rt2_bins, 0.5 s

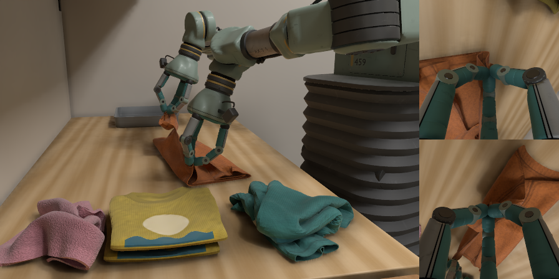R 513 -313 111, 40 -3 -92, -90 16 -40, 0, tips 0 -9 143, 7 2 141, -8 3 142. L 563 -32 52, 37 -3 -93, 83 45 32, 0, tips 0 9 143, 5 -5 141, -6 -3 141. Base. Camera 865 677 289, -42 -87 -24, -90 43 0

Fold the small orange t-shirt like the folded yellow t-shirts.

0 164 127 142 132 148 122 215 128 128 128 128 128 128 128 128 128 144 126 131 128 147 135 215 128 128 128 128 128 128 128 128 128 128 128 128
